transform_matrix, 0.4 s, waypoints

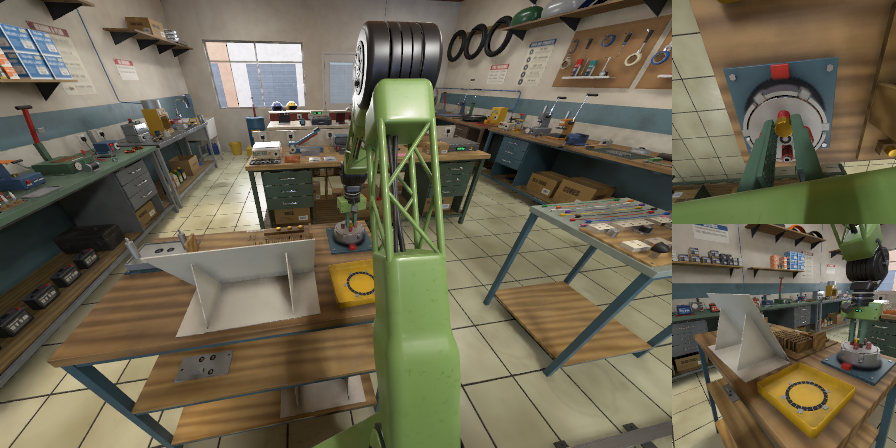R 755 -200 93, 0 0 -100, 6 100 0, 20. Base. Head -22 32. Camera 23 161 623, 78 -31 -54, -37 -93 0
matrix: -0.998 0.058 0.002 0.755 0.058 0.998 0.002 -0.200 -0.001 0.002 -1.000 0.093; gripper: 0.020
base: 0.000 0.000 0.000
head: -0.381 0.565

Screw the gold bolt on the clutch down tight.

matrix: -0.998 0.057 0.003 0.755 0.057 0.998 0.001 -0.200 -0.003 0.001 -1.000 0.094; gripper: 0.035
head: -0.378 0.566
